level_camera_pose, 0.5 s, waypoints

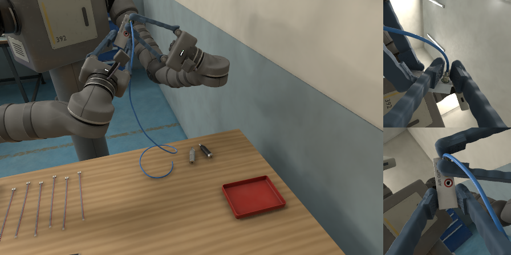R -180 210 665, 8 -29 95, 87 48 7, 27. L -145 164 666, -85 -52 -6, 49 -83 25, 10. Camera 1397, 1 59 81, 100 -1 0
R455553416508471595587548507027 L464541417415448494549417525010

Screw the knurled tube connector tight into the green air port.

R454552416512474596583556505000 L464541417410458491539411525014
